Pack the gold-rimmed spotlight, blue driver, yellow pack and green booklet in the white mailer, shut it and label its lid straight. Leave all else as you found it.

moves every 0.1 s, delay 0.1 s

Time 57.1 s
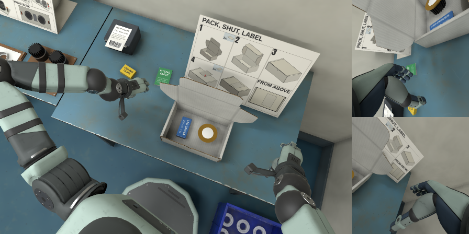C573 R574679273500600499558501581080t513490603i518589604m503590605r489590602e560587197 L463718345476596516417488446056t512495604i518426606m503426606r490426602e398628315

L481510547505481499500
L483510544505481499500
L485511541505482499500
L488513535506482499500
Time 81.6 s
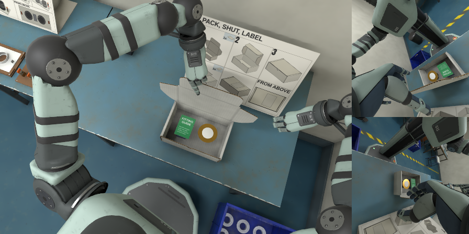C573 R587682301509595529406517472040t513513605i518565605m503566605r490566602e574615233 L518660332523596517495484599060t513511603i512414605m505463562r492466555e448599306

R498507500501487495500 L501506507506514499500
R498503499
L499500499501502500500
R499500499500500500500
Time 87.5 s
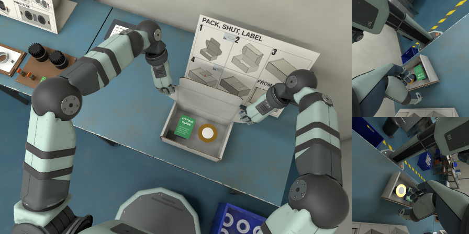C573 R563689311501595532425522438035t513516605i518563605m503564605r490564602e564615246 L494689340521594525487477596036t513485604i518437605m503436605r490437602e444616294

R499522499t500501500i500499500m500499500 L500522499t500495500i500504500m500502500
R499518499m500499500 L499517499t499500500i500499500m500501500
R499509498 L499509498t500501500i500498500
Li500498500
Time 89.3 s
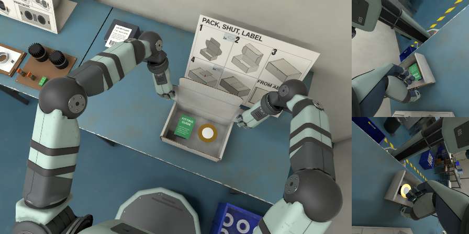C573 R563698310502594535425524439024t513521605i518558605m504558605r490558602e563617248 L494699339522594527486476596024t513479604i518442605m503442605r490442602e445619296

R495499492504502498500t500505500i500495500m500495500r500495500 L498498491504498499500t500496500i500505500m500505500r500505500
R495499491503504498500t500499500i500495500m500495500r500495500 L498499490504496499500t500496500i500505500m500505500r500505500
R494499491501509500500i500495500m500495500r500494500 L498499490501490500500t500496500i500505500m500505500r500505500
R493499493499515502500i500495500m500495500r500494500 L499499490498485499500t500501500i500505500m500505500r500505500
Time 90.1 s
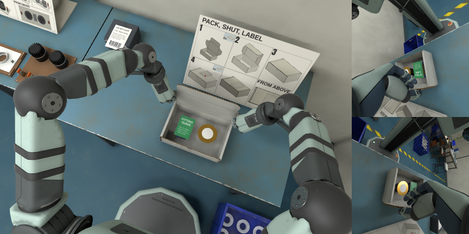C573 R558698305511594533409523464015t512518605i518546606m504546605r490548603e562609243 L494699333514594532457477587012t512479605i518454606m503455605r490449603e437612293

R491498496498519505500t501511498i500497498m500500499r500499500 L504499491496481498500t501488498i500503498m500500499r500502499
R491498497499519505500t502517496i500496497m500500498 L505499492496481497500t502483496i499505497m500501499
R490499498500519505500t502520495i500495497m500499498r500497499 L506499493496481496500t502482495i500504497m500502499
R490499499500519505500i500497498 L506499493497481496500t502483495i500502498m500504499
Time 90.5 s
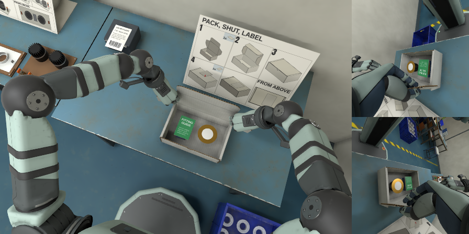C573 R555698304513595528402516490006t512523604i517540603m504544604r490549603e565607239 L495699330509595529434484573003t512475604i517463604m503455604r490449602e431612294

R490499499500519506500m500498500 L507499493497481496500i500501499m500505499r500502499
R490499500500519506500i499498500m500497500 L507499493497481496500i500502499
R490499501501518505500i499497499m500497499e508500493 L508499493497481495500
R491499501501519505500t500511497i499495499m500497499 L508499495498481495500
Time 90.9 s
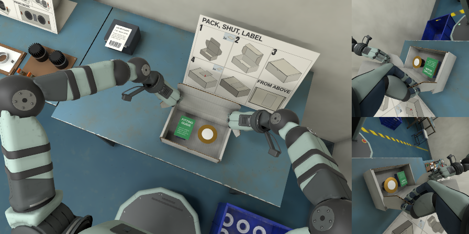C573 R552698304513596524402509518000t513528604i517539603m503543604r490546602e567605236 L498698328506596527416491553000t513474604i517463603m503458605r490451601e426613294

R491500501501519505500i500495498m500497499 L508500495498481495500t501485495e491506503
R491501501502518505500t500512496i500494498 L508501495499482495500e492506502
R490504494508512503500 L504504489504488493500e487505501
R490509485514505501500 L498509482510495491500
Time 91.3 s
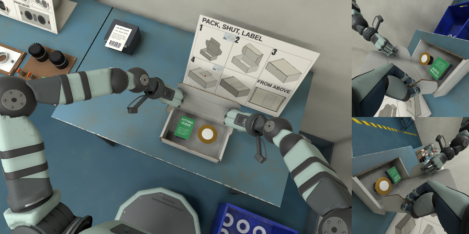C573 R548698305513596524410502543000t513528604i517539604m503541604r490546602e570604232 L501699326506596526404498529000t513473604i517463603m503459604r490451601e421614294

R490514479517500499500 L495514477514500489500
R490518477518498498500i499494497 L493517476515503489500
R491521478519496497500 L493520477516505489500
R493523480519494496500 L494522479517506490500
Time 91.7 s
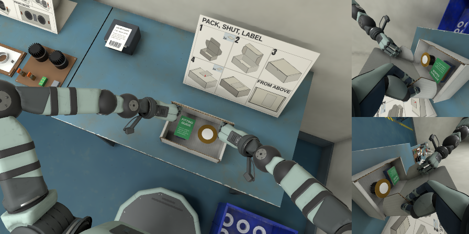C573 R544703297515588546410493543000t513528604i517539604m503540603r490546602e575605227 L499704318520587544405507530000t513473604i518462604m503460604r490451601e413617295

R495524482519493496500 L494523482517507491500t500486496i499504498
R496525484518492495500 L494524484516508492500
R498527486517491493500i499492496 L494525487517509494500
R498527488516490491500 L494525489517510495500
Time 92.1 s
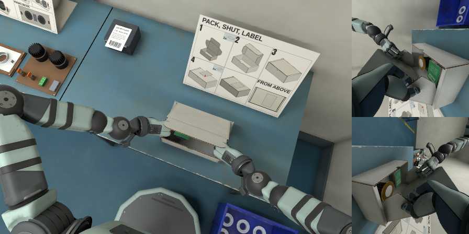C573 R542711291514572568405489531000t513529603i517540604m503540603r490546602e585618226 L496712311535572560409511541000t513473604i517462604m503460604r490451601e405630298

R499528490515490491500 L495526491517510496500
R500528491514491492500 L496527493516510496500e509529508
R500520494510494494500e504529507 L497519496511507498500e516514507
L500508498505503499500e513504505
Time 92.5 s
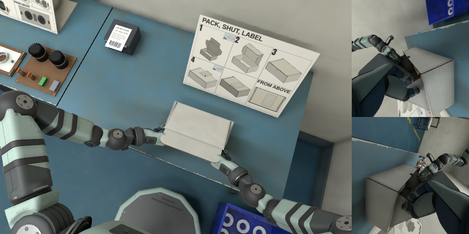C573 R541721288512555583402496517000t512529603i515540604m503540603r490546602e591635228 L494722308547555569416504554000t511473604i517461604m503460604r490451601e405644300

Rt502510497i502490495
R499501499500499500500
hold
Rt501508498i502491496m500500501 Lt502489497i500502499
Rt500503499i501497499m500500501 L500500498t501496499i500501500
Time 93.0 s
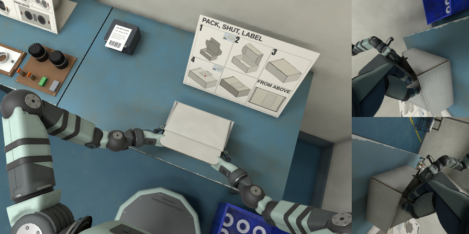C573 R541722288512553584401497516000t512529603i515540604m503540603r490546602e592638229 L494723308548553570416503554000t511473604i517462604m503460604r490451601e407645301

R499501498t500500499i499500500m500500499 Lt500501500i500499500
Rt500500499i498501500m500501499r500501500e497498505 L500500497m500499500r500499500
R499500498t501500500i499501500r500502500 Lm500498500r500498500
R499499497498500502500i499502500m500502500 L499500498t501500500i500497501
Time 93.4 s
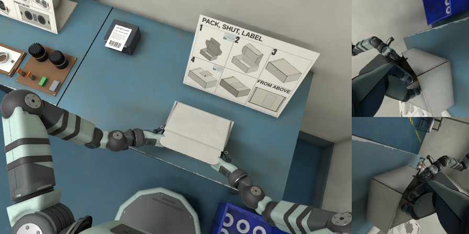C573 R541722287512553584401497516002t511526603i515540604m503540603r490546602e591638229 L495723308548553570416504555002t510476605i517462604m503460603r490451601e407645301

R498497494495500504500t501499500i499504500m500504500r500504500 L498500497t501501499i500495501m500497500r500497500e506498501
R500490489492500508500t501495500i499510500m500510501r500507500 L497498492498500498500t501504500i500491501m500491501r500493500e512494503
R503483484490500512500t502490501i501515501m500514502r500510500 L495496487496500496500t502507499i500480500m500487501r500491501e520493504
R509480480489501514500t501488500i502516501m500514501r500510501 L493491482494499493500t501504500i501483501r500494501e514495503
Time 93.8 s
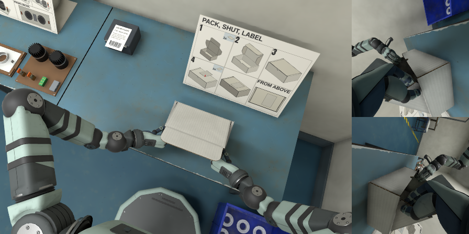C573 R541721285508559580402492516009t511524604i514545604m503546603r490551601e591635228 L494723307549553569417505555008t511478604i517459605m503456604r490447601e409644302

R513480478488502515500t501488501i502515501m500511501r500511501 L491486479491498491500t501501500i501491500m500494501e503498500
R517483480487502514500t500489500i502513500m500513500r500512500 L490482481490498490500t500498500r500501500e493497498
R519487484486501512500t500489500i502512500m500514500r500512500 L490481486489499490500r500502500e485497495
R521493491484500510500t500489500i501512500m500514500r500511500 L489482492490499490500t500497500r500503500e481496494
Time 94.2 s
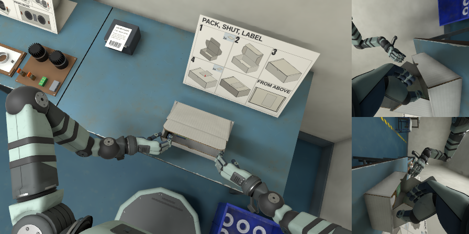C573 R545713276496572569406475521041t513510605i516564605m503562605r490565602e593625217 L491718299554555564417521552024t512481604i518444605m503445605r490441602e411642302

R522496497483500508500t500489500i501511500m500512500r500511500 L488485497490498490500t500497500e479499493
R523499505482500506500t500489499i500511500m500511500r500511500 L488486501490498489500e481501493
R524500511482500505500t500490499i500510500m500511500r500511500 L487487503490498489500e481502492
R523500519482500504500i500510499m500511500r500510500 L488487504491497489500
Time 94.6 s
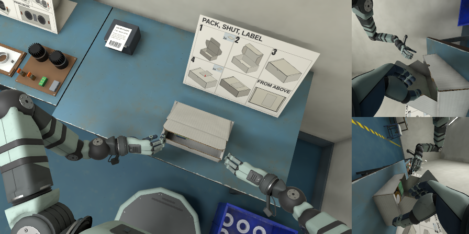C573 R555712274487585550409469529070t512496604i517579605m503579605r489580602e591618215 L486711297560556556420540545021t512478604i518445605m503445605r490444602e403641299

R523501525481499504500m500507500 L490488504491497489500
R522502531481499503500 L492487505491496489500
R522503535481499503500 L493487505491496489500
R522502539481499503500 L495486505491496488500
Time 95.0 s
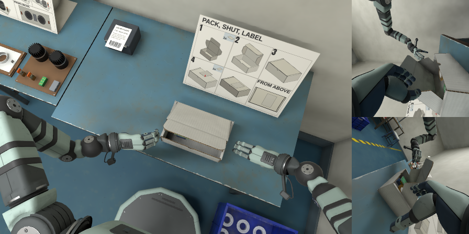C573 R564713283481595526411472536080t512489603i518589604m503589605r489589602e589622222 L482706299566554552426558535020t512477604i518445605m503445605r490444602e396643296

R521503540482498503500 L497487505491497489500
R518502537483499502500 L498489505491497490500e491511495
R516502532483500502500 L499490504492498490500e489512494
R511500521488501502500 L499493502494499493500e491510495
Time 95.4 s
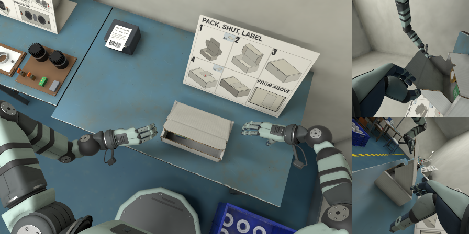C573 R573715299475597499411478540080t512489603i518589604m503589605r489590602e588639234 L481701301572550548435573522020t512477604i518445605m503445605r490444602e391646294

Le495505497
hold
R500498498501500500500
L500499499
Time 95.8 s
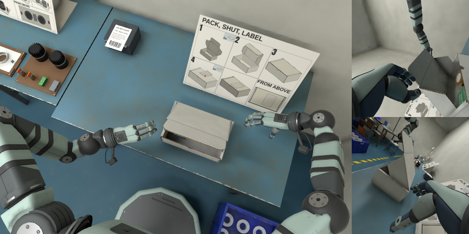C573 R575715304473596489412480543080t513489603i518589604m503589605r489590602e586649239 L481699302574548546439578517020t512477604i518445605m503445605r490444602e388649292

hold
R499500499
hold
Lt501499501i500498501m500499500
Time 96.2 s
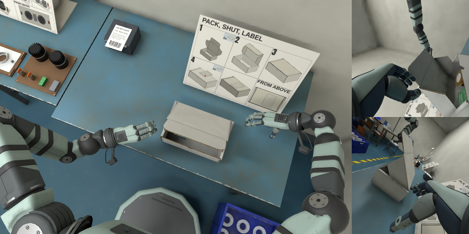C573 R576715304473596489412480543080t513489603i518589604m503589605r489590602e586649239 L481699302574548546439577517020t512477604i518445605m503445605r490444602e388648292

Lt516494500i501490502m500493502r499498501
Lt535477492i502466497m500476504r499490502
Lt541462478i504446482m500450497r497465499
Lt526452466i503453479m500441483r496445485
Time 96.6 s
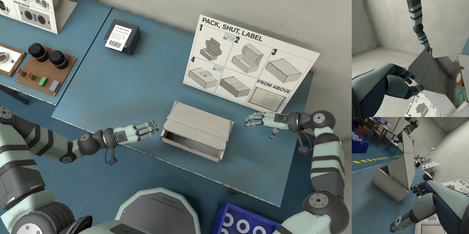C573 R575715304473596489412480543080t513489603i518589604m503589605r489590602e586649239 L481699302574548546439577518025t530470604i519431607m503435608r489441603e388648292

Lt501455464i502471480r497449478
Lt490472477i501489490
Lt490488491i501494494m501491492
Lt493496498m501494493r500497496
